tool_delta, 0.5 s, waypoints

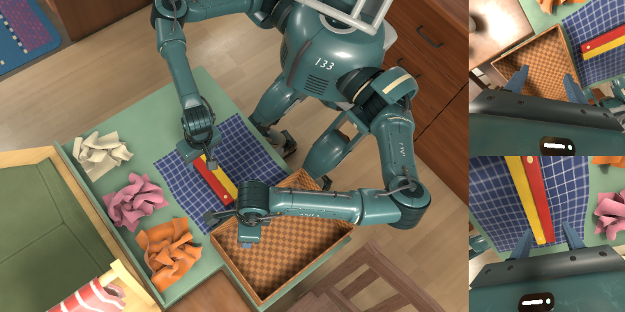R -45 1127 509, 1 100 -1, -80 0 -60, 59. L 73 1034 291, 0 100 1, 4 -1 100, 70. Base. Camera 1212, 4 91 42, 100 -4 0

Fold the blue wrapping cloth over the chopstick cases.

R477516501500500501491 L536519521500500536488 B500500500
